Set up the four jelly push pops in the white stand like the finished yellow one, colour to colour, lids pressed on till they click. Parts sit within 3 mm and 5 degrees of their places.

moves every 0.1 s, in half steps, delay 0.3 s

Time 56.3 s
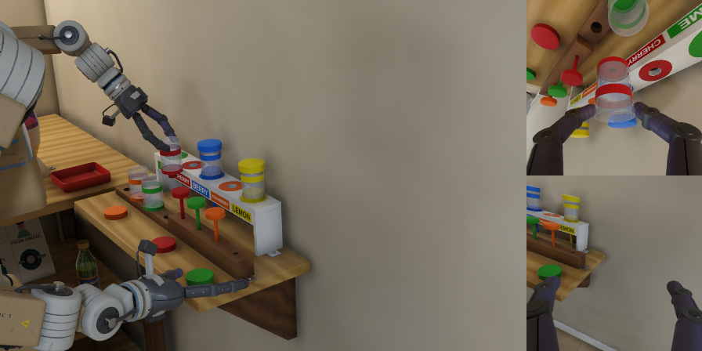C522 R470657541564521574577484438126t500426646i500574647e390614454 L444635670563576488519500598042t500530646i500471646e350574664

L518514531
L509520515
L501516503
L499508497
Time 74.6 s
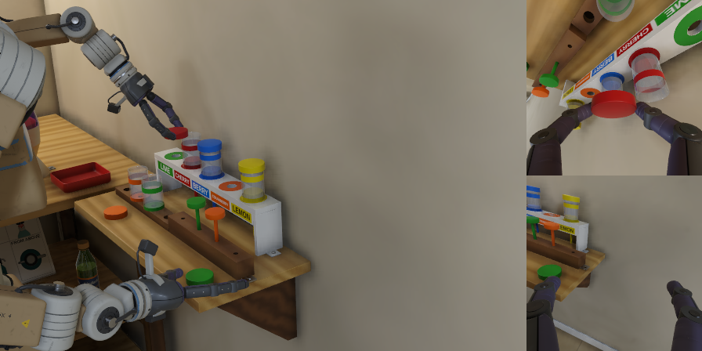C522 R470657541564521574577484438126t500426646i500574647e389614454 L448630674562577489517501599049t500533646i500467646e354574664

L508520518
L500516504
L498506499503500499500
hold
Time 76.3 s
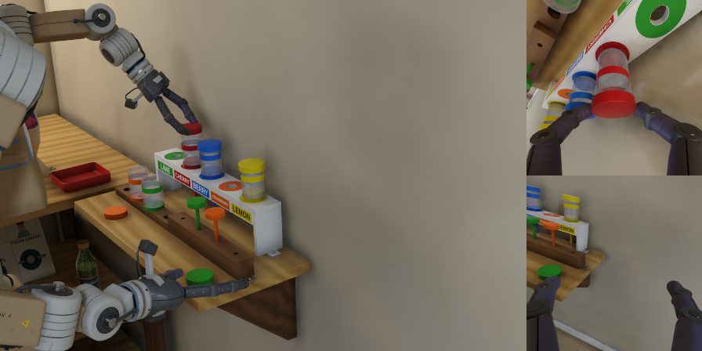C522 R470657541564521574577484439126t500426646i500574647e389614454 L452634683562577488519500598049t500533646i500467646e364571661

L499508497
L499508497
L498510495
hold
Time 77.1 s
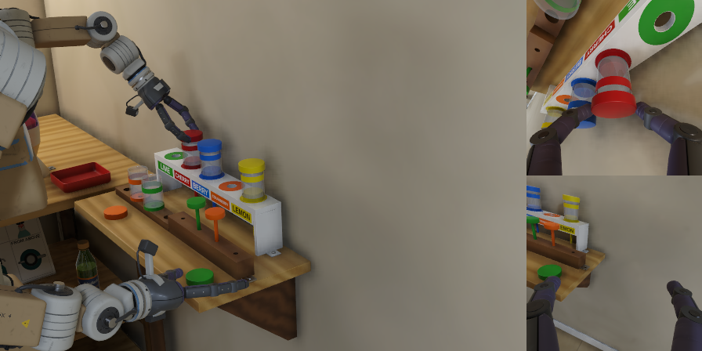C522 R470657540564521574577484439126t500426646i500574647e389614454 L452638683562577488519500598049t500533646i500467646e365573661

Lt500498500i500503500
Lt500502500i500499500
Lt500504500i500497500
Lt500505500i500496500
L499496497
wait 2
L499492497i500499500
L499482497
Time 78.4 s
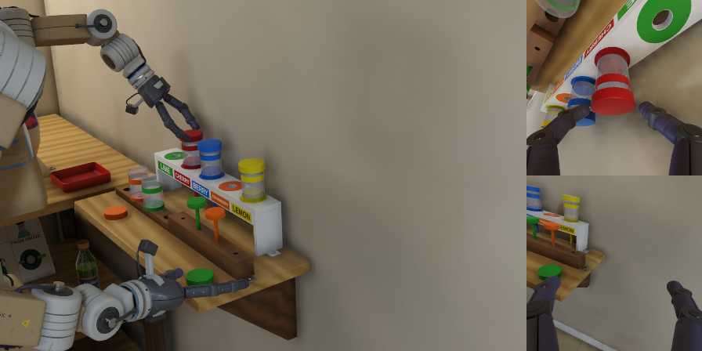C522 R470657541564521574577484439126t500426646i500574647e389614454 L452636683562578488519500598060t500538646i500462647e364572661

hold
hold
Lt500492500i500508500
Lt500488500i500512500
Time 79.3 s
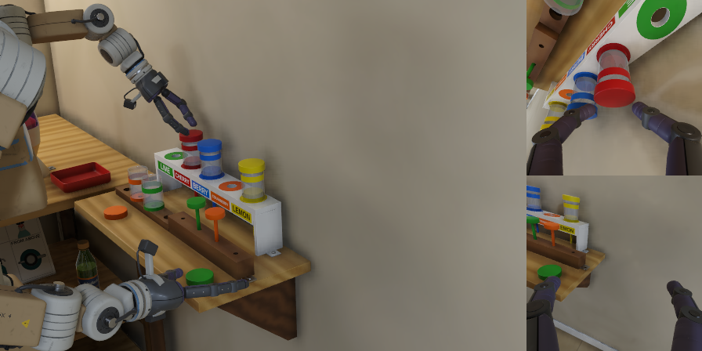C522 R470657541564521574577484439126t500426646i500574647e389614454 L452634683562577488519500598038t500527646i500472647e363571662

Lt500498499i500504499
Lt500492498i500511497
Lt500499500i500501500
Lt500496499i500506498
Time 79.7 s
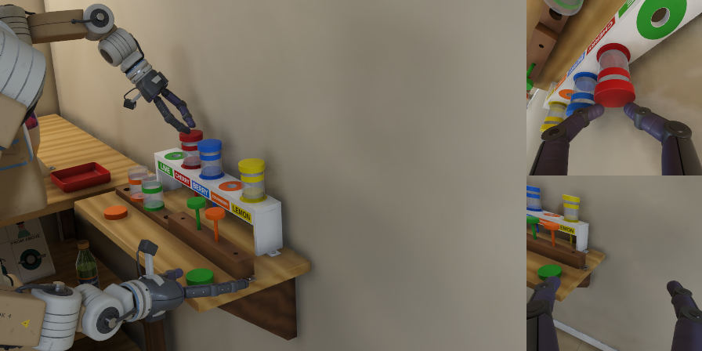C522 R470657541564521574577484439126t500426646i500574647e389614454 L452634683562577488519500598024t500520646i500480646e363571662

Lt500502501i500498501
Lt500496499i500507498
L498500495t500502501i500497502
L498506495
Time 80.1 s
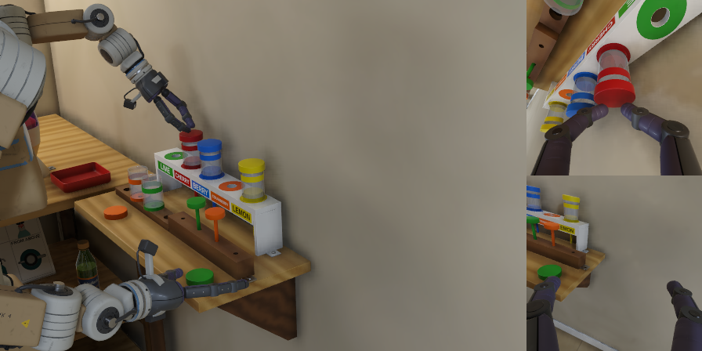C522 R470657541564521574577484439126t500426646i500574647e389614454 L452634683562577488519500598014t500516645i500486645e363572662

L497512497
L497514497
L497518497t500501501
L494522498i500497501
L494524498
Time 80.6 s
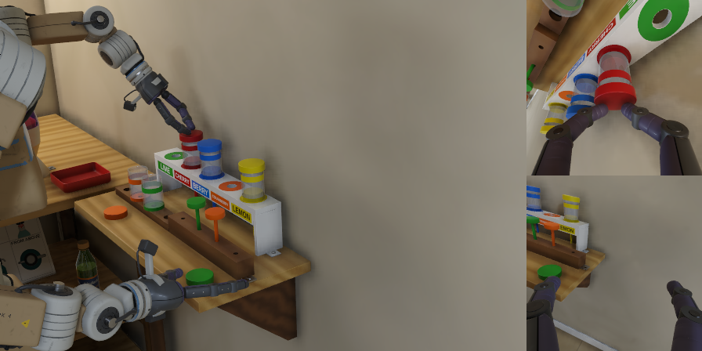C522 R470656540564521574577484439126t500426646i500574647e389614454 L452635682563577488519500598015t500516645i500485646e363572662

L494524498t500502501
Li500497502
Lt500503502
hold
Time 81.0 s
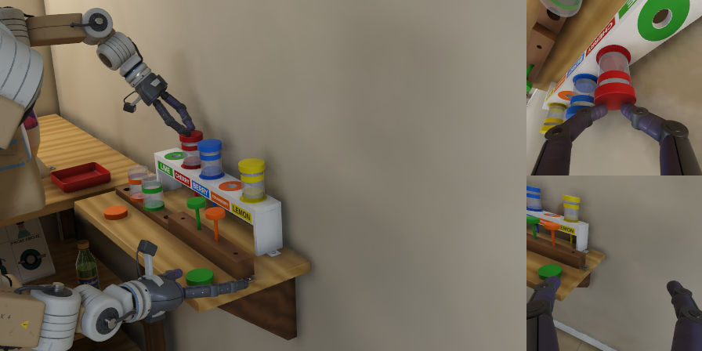C522 R470657540564521574577484439126t500426646i500574647e390614454 L452636682564576488519499598015t500516645i500484646e363573661

Li500496502
L497514497t500514502i500486502
L498484495t500529501i500471501
L500450496t500533500i500467500
L500426496
L489432491t500502499i500496499
L473458482t500493500i500506500
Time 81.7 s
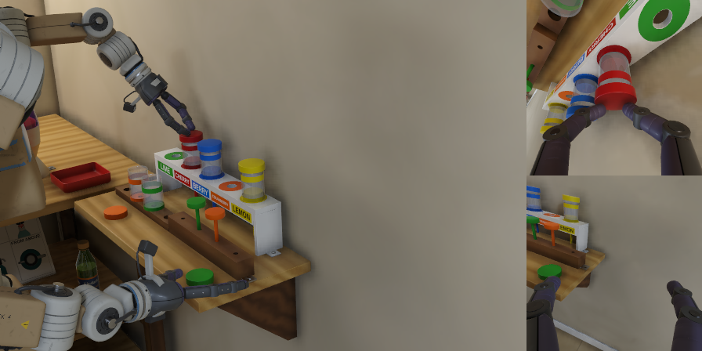C522 R470657541564521574577484439126t500426646i500574647e390614454 L451634682562577488519499598047t500533647i500469647e363571662

L460484477t500491500
L449516472t500495500
L442542474498500499500i500503500
L438560477
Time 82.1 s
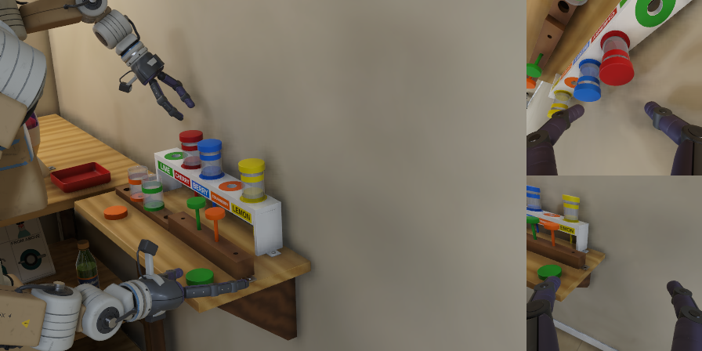C522 R470657540563521574577484439126t500426646i500574647e389614454 L448623680562577489519499598067t500542646i500458646e355569665

L439572479
L447584482499502497500
L457590484
L470590490
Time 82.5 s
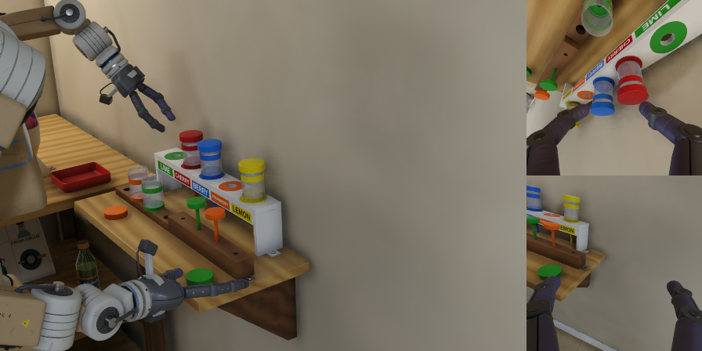C522 R470657541563521574577484439126t500426646i500574647e389614454 L436633676562577488519500598060t500538646i500462646e341576665

L483582493
L493570495
L497554497
L499534497
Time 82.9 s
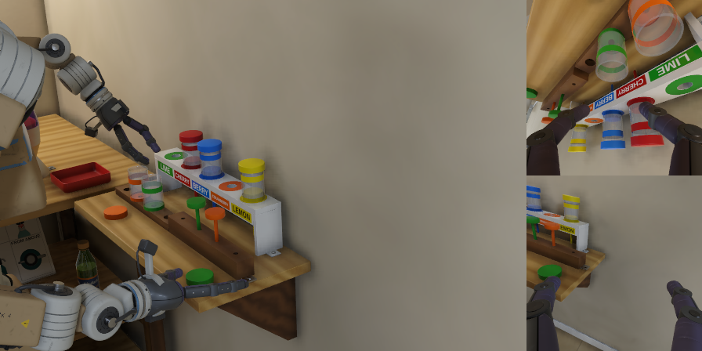C522 R470657541563521574577484439126t500426646i500574647e390614454 L428651674563577487520500598060t500538646i500462646e336583662

L499520497
hold
hold
hold
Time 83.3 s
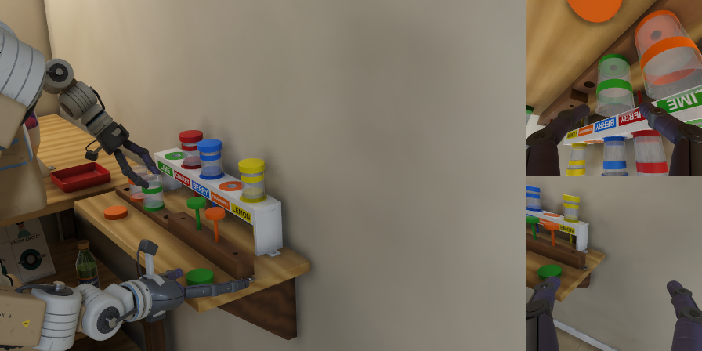C522 R470657541563521574577484439126t500426646i500574647e390614454 L428662674563577487520500598060t500538646i500462646e338587660

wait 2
Lt500495500i500505500
hold
Lt500495500i500505500
Lt500495500i500505500
Lt500495500i500505500
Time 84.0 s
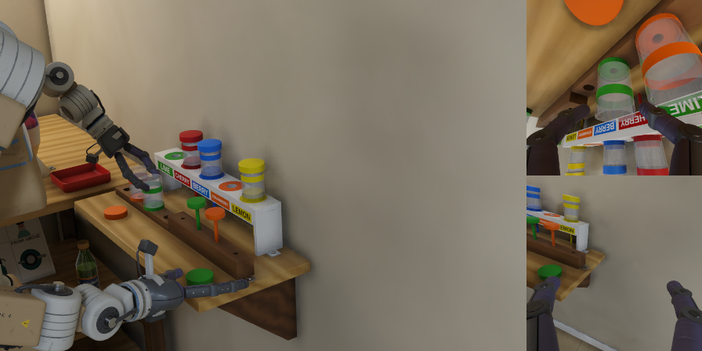C522 R470657541564521574577484439126t500426646i500574647e389614454 L428663673563577487519500598056t500536646i500464646e338587660

Lt500495500i500505500
Lt500499500i500502500
Lt500495499i500509498
Lt500491498i500516496
Lt500488497i500519495
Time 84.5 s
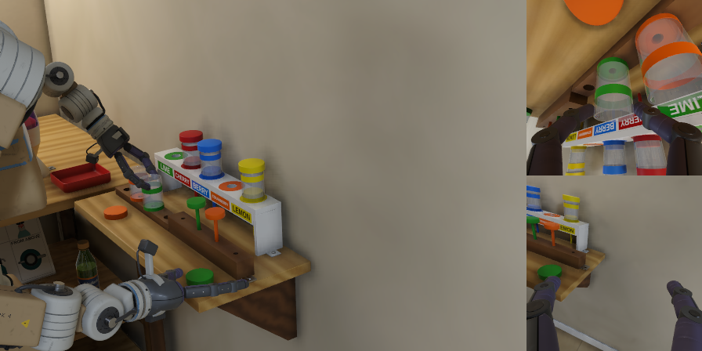C522 R470657541564521574577484439126t500426646i500574647e389614454 L428663673563577487519500598045t500531646i500469647e338587660

L499490497
L499472497t500486496i500518495
L500450500
L503426503
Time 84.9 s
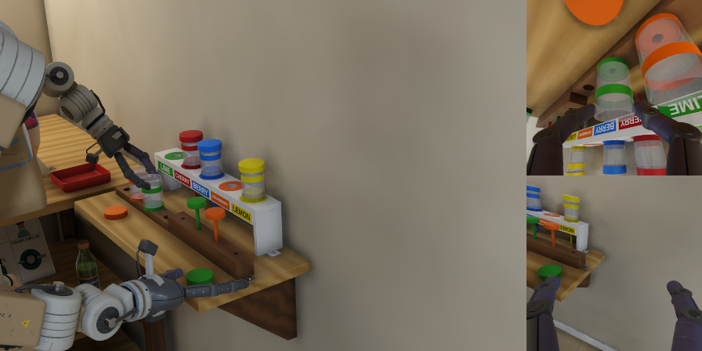C522 R470657541564521574577484439126t500426646i500574647e389614454 L428662673563577487519500598043t500530646i500471646e338587660

L506412511
L513408525500500500500
L521410543
L529422562
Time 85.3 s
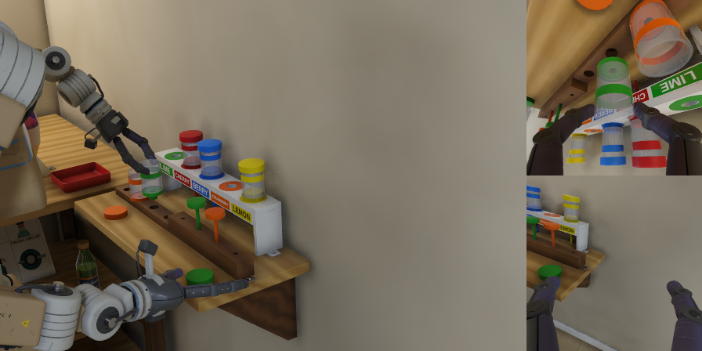C522 R470657541564521574577484439126t500426646i500574647e389614454 L429649675563577488519500598042t500530646i500471646e336581662

L533440572
L537458574
L534478566500500500500e609446493
L525502549e614454480
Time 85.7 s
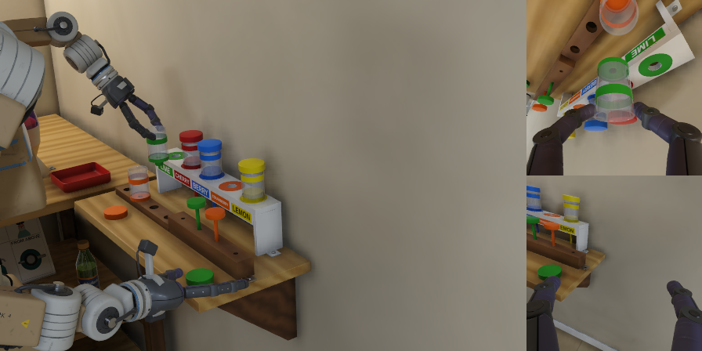C522 R470657541564521574577484438126t500426646i500574647e390614454 L434634687563576487519500598042t500530646i500471646e346573665

L514512540e608472464
L507514525e573492470
L501508513504498502500e530504484
L497508501e509506495
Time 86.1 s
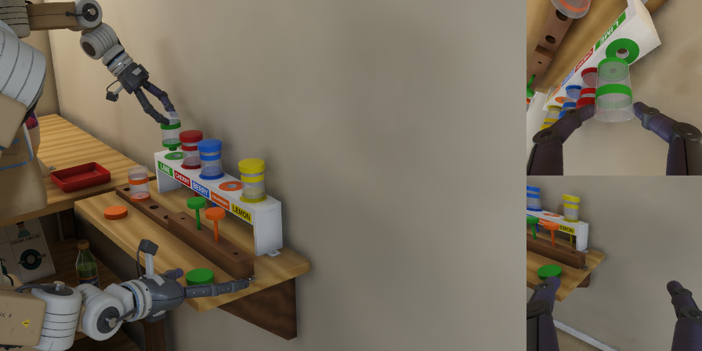C522 R470657541564521574577484438126t500426646i500574647e389614454 L440634698564576486520501598042t500530646i500471646e369564661

Le502506494
hold
hold
L498496495
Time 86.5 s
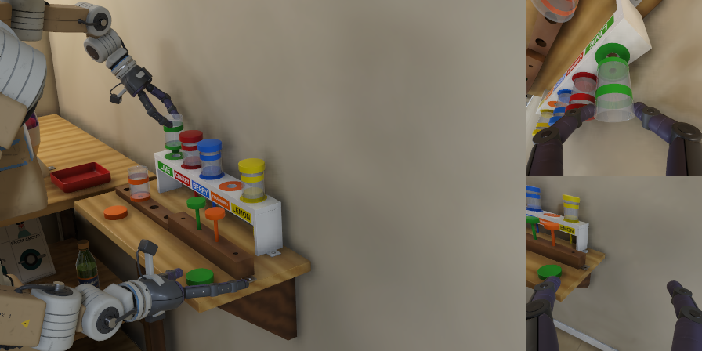C522 R470656541564521574577484439126t500426646i500574647e389614454 L440635701563576487519500598042t500530646i500471646e372564659

L499498493
L499502493
L498506495
L498508495
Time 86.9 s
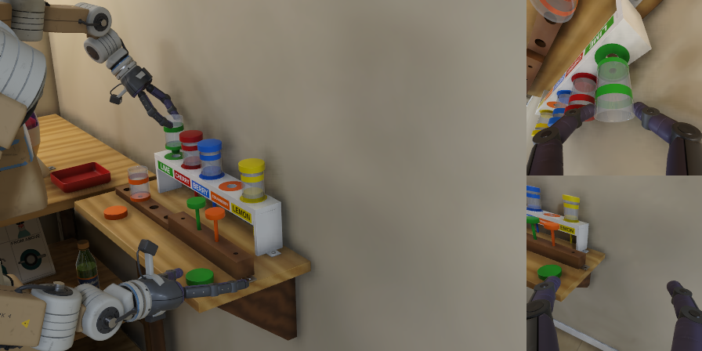C522 R470657541564521574577484439126t500426646i500574647e389614454 L440636701563577488519500598042t500530646i500471646e372565659

L498508495
L500508496
L500508496
L498508495
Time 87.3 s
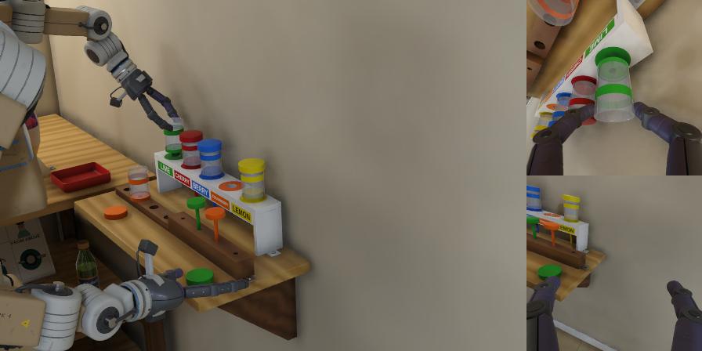C522 R470657541564521574577484439126t500426646i500574647e389614454 L440638700563577488519500598042t500530646i500471646e373566659

L498508495
L498508495
L500504496
hold
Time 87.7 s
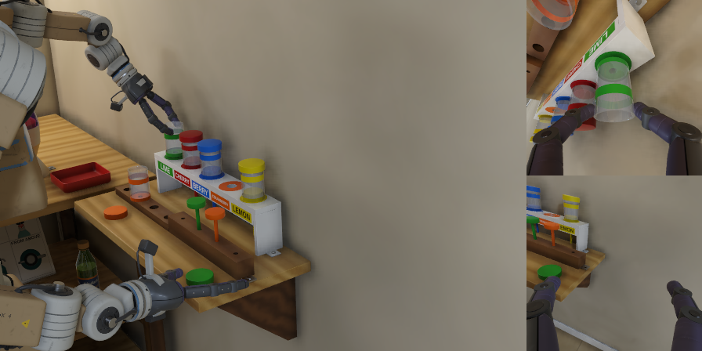C522 R470657541564521574577484439126t500426646i500574647e389614454 L440640700563577488519500598042t500530646i500471646e373568659

hold
L497498497
Lt500488497i500516496
Lt500495499i500508499
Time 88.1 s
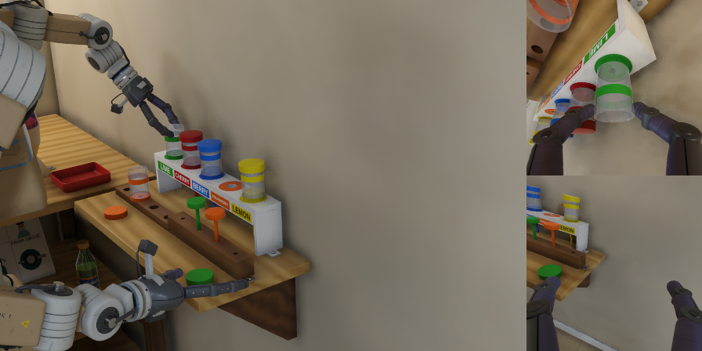C522 R470657540564521574577484439126t500426646i500574647e389614454 L440641700563577488519500598042t500530646i500471646e373568658

Lt500501500i500499500
Lt500503500i500498500
Lt500504500i500496500
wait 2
Lt500501500i500498500
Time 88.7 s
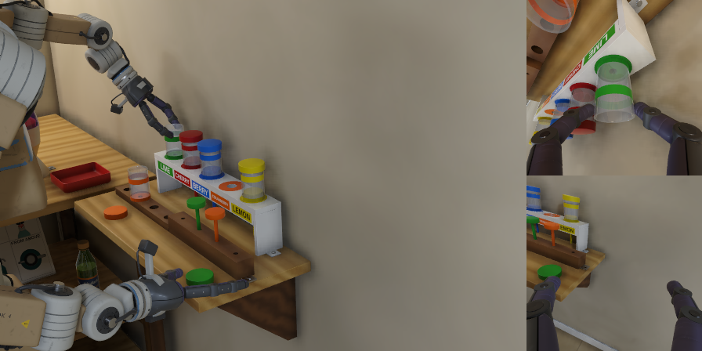C522 R470657541564521574577484439126t500426646i500574647e389614454 L440642700563577488519500598048t500533646i500468646e373568658

Lt500501500
L498480495
L500460496
L501436492e495464511
L499424482500500500500e482464517
L500432463498500499500
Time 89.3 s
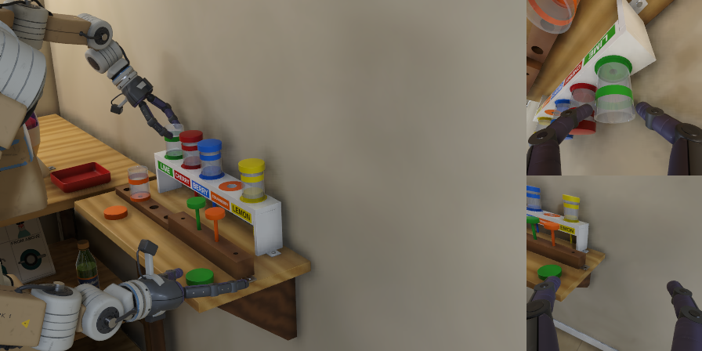C522 R470657541564521574577484439126t500426646i500574647e389614454 L440640701563577488519500598053t500535646i500466646e373566659

L499446454
L498452458
L503468441500502500500
L507484414
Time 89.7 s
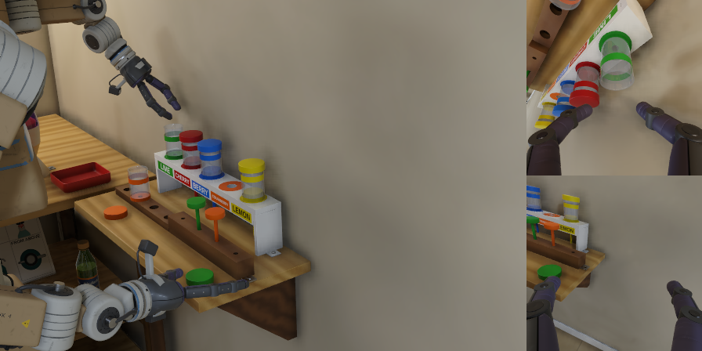C522 R470657540563521574577484439126t500426646i500574647e389614454 L441627696563576488519500598053t500535646i500466646e362565664

L510500398
L511510390
L516518388
L519520391
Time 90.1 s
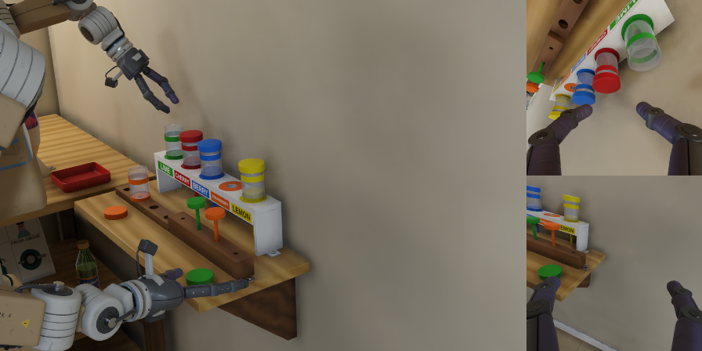C522 R470657541563521574577484439126t500426646i500574647e389614454 L442622683563577488519500598053t500535646i500466646e352573664

L524520393
L528522395
L533524399
L537528400
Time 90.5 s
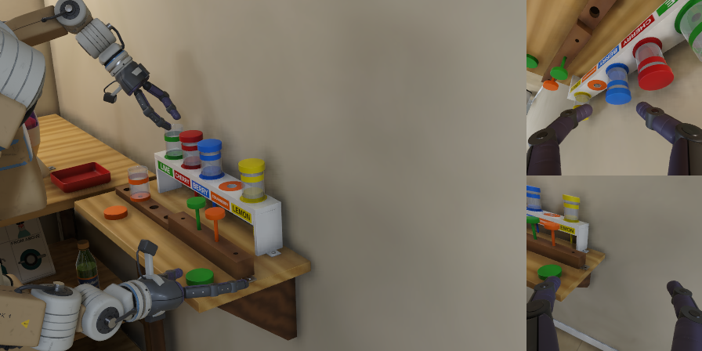C522 R470657541564521574577484439126t500426646i500574647e389614454 L445626661563577488519500598053t500535646i500466646e350582661

L535536410
L532552418
L524570436501500498500
L516580457
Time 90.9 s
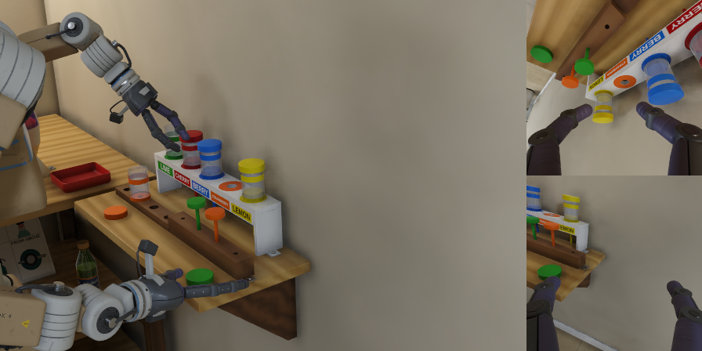C522 R470657540564521574577484439126t500426646i500574647e389614454 L453632641563577487519500598053t500535646i500465646e357589656

L508580475
L502568490
L499552497
L498532499
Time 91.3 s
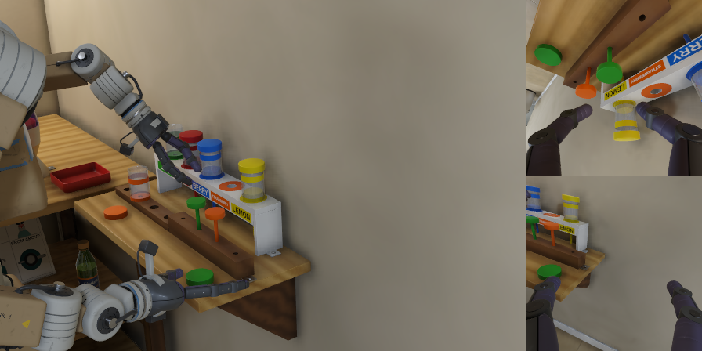C522 R470657540564521574577484438126t500426646i500574647e389614454 L458648629563576487520500598053t500535646i500465646e360598649

L498514499
hold
hold
L498498499
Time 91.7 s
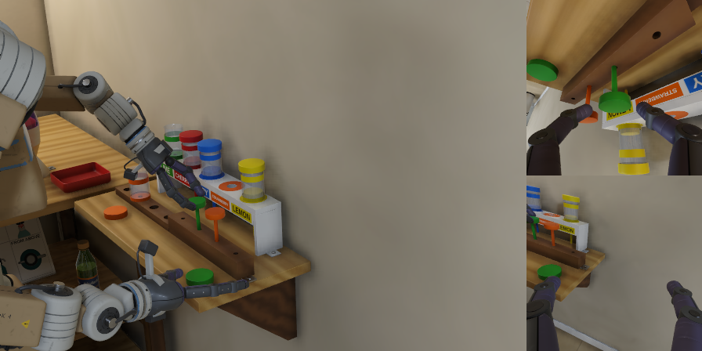C522 R470657540564521574577484439126t500426646i500574647e389614454 L458658628563576487520500598053t500535646i500465646e359601646

hold
L498498499
L497498501
hold
L498498499
hold
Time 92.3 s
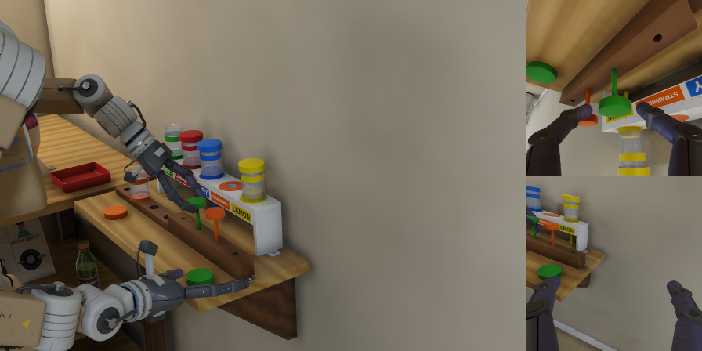C522 R470657540563521574577484439126t500426646i500574647e389614454 L458658629564576488519500598053t500535646i500465646e358601646

hold
Lt500495500i500505500
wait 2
Lt500496500i500505500
Lt500496500i500505500
Lt500496500i500505500
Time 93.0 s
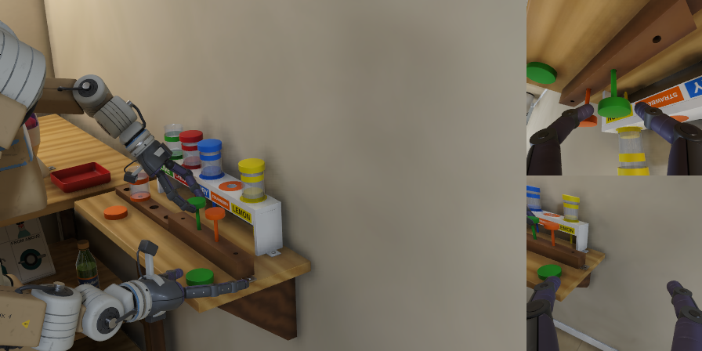C522 R470657540564521574577484439126t500426646i500574647e389614454 L458658629564576488519500598046t500531646i500469646e358601646

Lt500496500i500505500
Lt500499500i500501500
Lt500496499i500507498
Lt500492498i500514496
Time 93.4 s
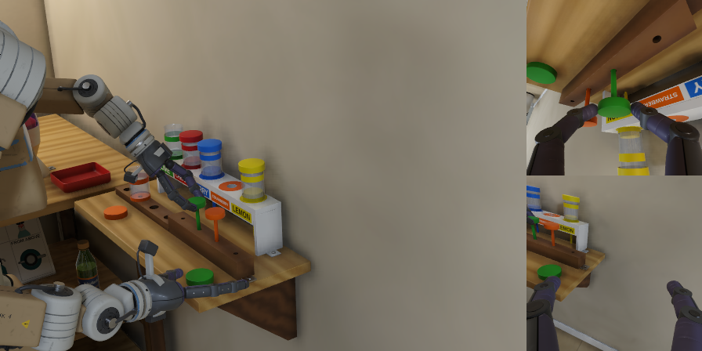C522 R470657540564521574577484439126t500426646i500574647e389614454 L458658629564576488519500598037t500527646i500473647e358601646

L498492499t500489497i500517495
L498474499
L498450499t500488496
L500424500
L498406504t500488497
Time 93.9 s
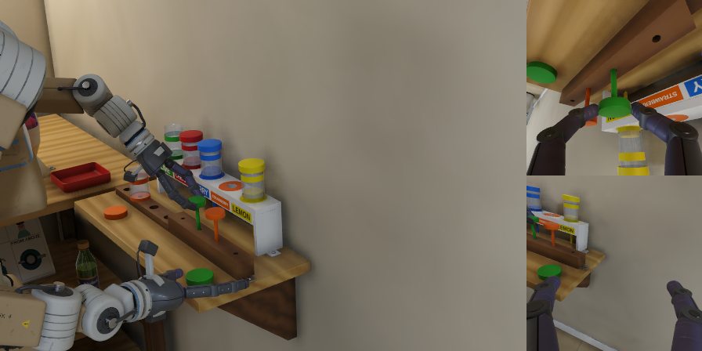C522 R470657540564521574577484439126t500426646i500574647e389614454 L458656629564576488519500598035t500526646i500475646e358600647

L492396514
L484392533
L475402555
L468420571
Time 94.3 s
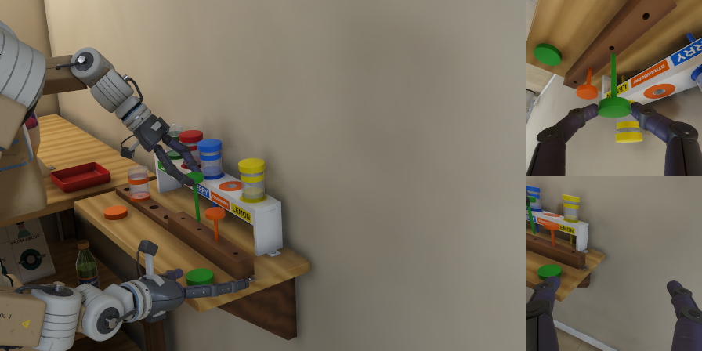C522 R470657540564521574577484439126t500426646i500574647e389614454 L457639630564576488519499598034t500526646i500475646e360594652

L462438586e465440542
L460450598
L463458601e461444532
L468460599e470446525
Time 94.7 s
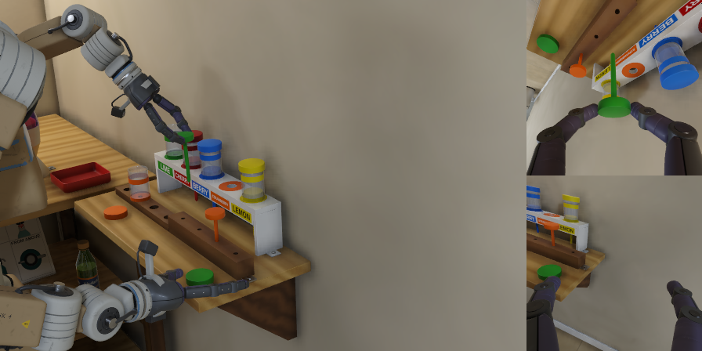C522 R470657540563521574577484439126t500426646i500574647e389614454 L451622644564576488519500598034t500526646i500475646e356582660

L473460603
L478460606
L483464603e513450510
L488466603e522434509
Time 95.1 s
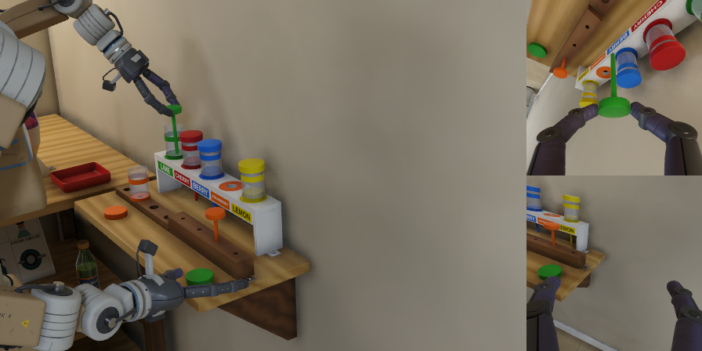C522 R470657540563521574577484439126t500426646i500574647e389614454 L444614666564576487520500598034t500526646i500475646e349571665

L489474599e537428504
L492484594e558432496
L492504577e565448488
L494526552e566476482
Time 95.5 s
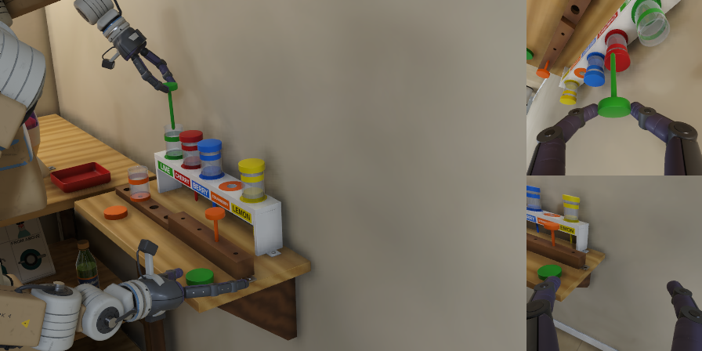C522 R470657541564521574577484439126t500426646i500574647e389614454 L442608688564576486520501598034t500526646i500475646e354559667

L495552528e548508483
L498570510e526532489
L498574499e516540492
L500564496e517536490
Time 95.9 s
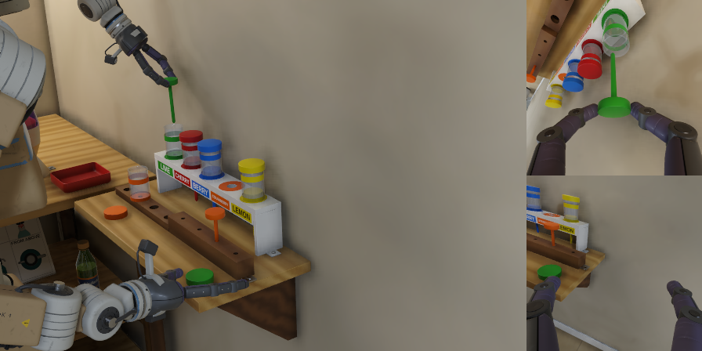C522 R470657541564521574577484439126t500426646i500574647e389614454 L440614700564576487520500598034t500526646i500475646e366553664

L499546497e514526493
L498526495e510518491
L498508495e506508496
L498502495
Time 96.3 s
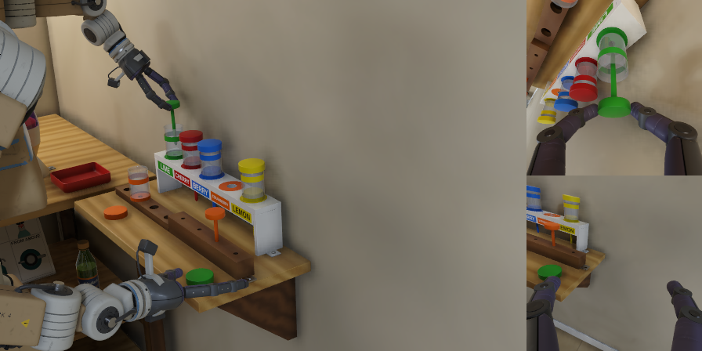C522 R470657541564521574577484439126t500426646i500574647e389614454 L440627701564576487520500598034t500526646i500475646e369560662

hold
hold
hold
hold
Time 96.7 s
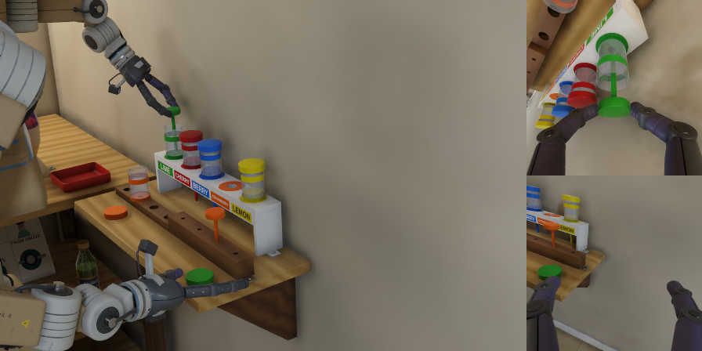C522 R470657541564521574577484439126t500426646i500574647e389614454 L440629701564576487519500598034t500526646i500475646e369561662

L499494493
hold
L499494493
hold
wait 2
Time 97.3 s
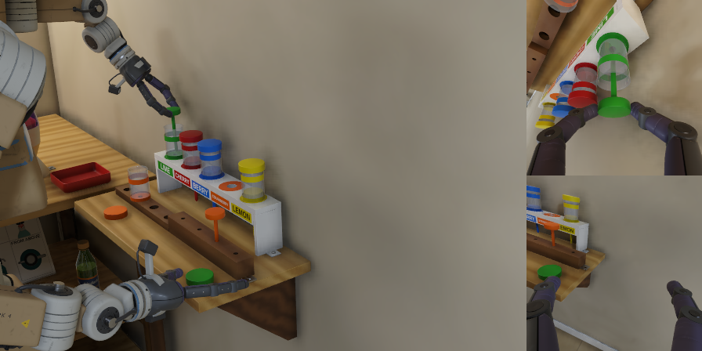C522 R470657541564521574577484439126t500426646i500574647e389614454 L440629700564576487519500598034t500526646i500475646e368561662

L498498495501500503500
L497500497
L499502497501500503500
L498506495501500503500
L498508495
